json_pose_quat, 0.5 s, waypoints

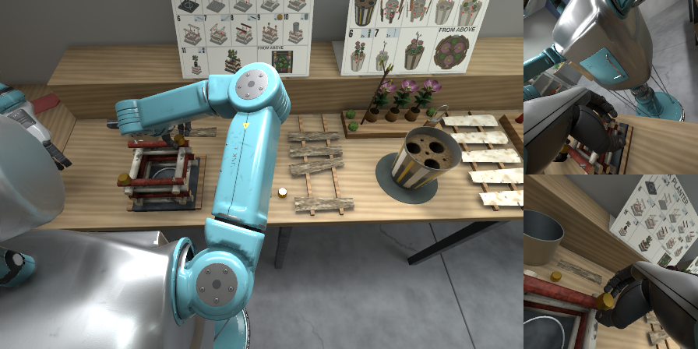R 487 -71 164, 0 0 -100, 92 -39 0, 35, tips 15 22 124, 24 71 126, 6 71 126. L 380 198 233, 0 1 -100, 68 73 0, 36, tips 15 -22 124, 24 -72 126, 6 -72 125. Base. Camera -15 -300 787, 51 -1 -86, -3 -100 -1
{"right": {"position": [0.487, -0.071, 0.164], "rotation": [0.002, 0.835, 0.550, 0.000], "gripper": 0.035, "thumb": [0.015, 0.022, 0.124], "index": [0.024, 0.071, 0.126], "middle": [0.006, 0.071, 0.126]}, "left": {"position": [0.380, 0.198, 0.233], "rotation": [0.002, -0.366, -0.931, -0.003], "gripper": 0.036, "thumb": [0.015, -0.022, 0.124], "index": [0.024, -0.072, 0.126], "middle": [0.006, -0.072, 0.125]}, "base": [0.000, 0.000, 0.000]}

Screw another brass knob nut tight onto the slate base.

{"right": {"position": [0.487, -0.072, 0.164], "rotation": [-0.003, 0.470, 0.883, -0.003], "middle": [0.006, 0.072, 0.126]}, "left": {"thumb": [0.015, -0.021, 0.125], "index": [0.024, -0.073, 0.125]}}
